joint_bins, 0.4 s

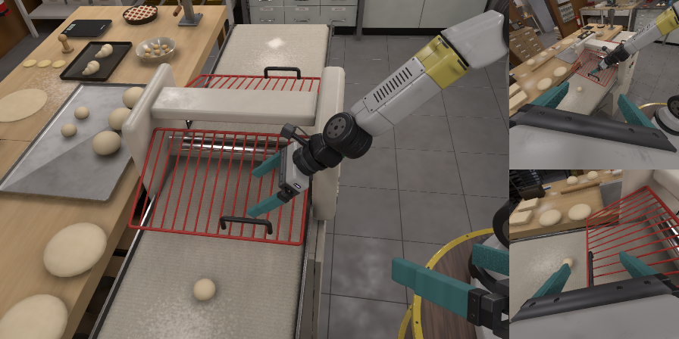R joints 38 13 40 125 63 -9 100, 658 -184 217, 75 6 -66, 9 -100 1, 110. L joints -20 -39 -20 112 20 67 105, 358 158 525, 57 -60 -56, -82 -47 -33, 110. Camera 487 423 936, 19 -67 -72, -98 -18 -9

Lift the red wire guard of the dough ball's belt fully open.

135 141 143 132 130 111 129 255 128 128 128 128 128 128 128 255
